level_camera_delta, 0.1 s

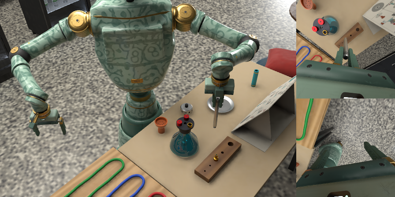R -497 999 918, 0 100 0, -100 0 -2, 110. L 236 876 926, 1 100 0, 99 -1 -16, 15. Base. Camera 1213, -4 67 74, 100 6 0

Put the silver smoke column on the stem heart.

R500500500 L454468516500484501485 B500500500
